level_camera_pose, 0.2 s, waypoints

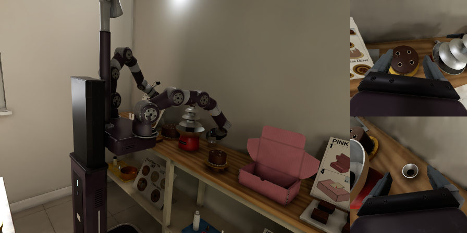R 309 455 1418, -8 57 82, 99 -1 11, 94. L -61 268 1594, 74 59 31, 39 -1 -92, 80. Base. Camera 543, 2 23 97, 100 -7 0
R577614605492557582599499511094 L485567648574559531539499408080 B500500500

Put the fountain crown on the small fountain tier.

R576616606492557582599499511094 L485568650574559532540500408080
